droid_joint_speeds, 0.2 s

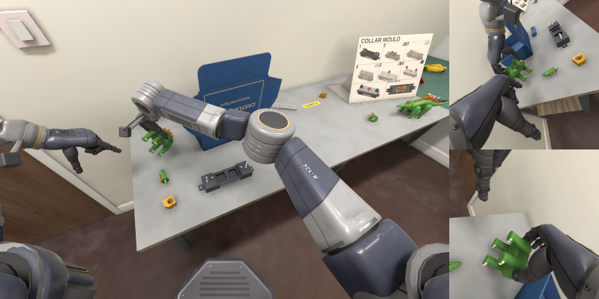R joints -27 90 -84 36 68 -58 5, 567 262 902, 21 -14 -97, 53 84 -1, 69, tips 13 5 124, 21 87 126, 4 91 126, -12 83 122, -28 85 109. L joints 79 62 -47 90 88 -102 -46, 423 400 921, 4 -2 -100, -66 75 -4, 71, tips 15 12 123, 15 -105 124, 6 -43 77, -10 -41 66, -22 -39 60. Torso joints 468. Base. Head 0 49. Camera 112 3 1327, 66 0 -75, 0 -100 0

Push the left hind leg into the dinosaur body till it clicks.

[0.12, -0.01, -0.06, 0.23, 0.03, 0.04, 0.09, 0.43, 0.000, 0.000, 0.000, 0.000, 0.000, 0.000, 0.000, 0.000, 0.000, 0.000, 0.000, 0.000, 0.000, 0.000, 0.000, 0.02, -0.05, -0.03, 0.02, -0.04, 0.02, -0.03, 0.34, -0.006, -0.062, 0.004, 0.001, 0.041, 0.005, 0.000, 0.000, 0.000, 0.000, 0.000, 0.000, 0.000, 0.000, 0.000, 0.023, 0.000, 0.000, 0.00, 0.00, 0.00]
